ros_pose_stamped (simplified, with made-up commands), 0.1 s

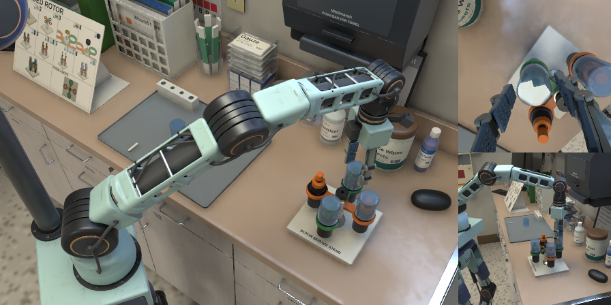R 663 30 173, -1 0 -100, -8 -100 0, 64. Base. Camera 145 -570 1077, 20 63 -75, 94 -33 -3
pose: {position: {x: 0.6635, y: 0.0303, z: 0.1734}, orientation: {x: -0.999, y: 0.039, z: 0.005, w: 0.002}}
gripper: {position: 0.0635}
base: {forward: 0.0000, left: 0.0000, turn_left: 0.000}

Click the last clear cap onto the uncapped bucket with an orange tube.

pose: {position: {x: 0.6530, y: 0.0425, z: 0.2054}, orientation: {x: -0.999, y: 0.035, z: 0.005, w: 0.002}}
base: {forward: -0.0002, left: 0.0000, turn_left: 0.000}
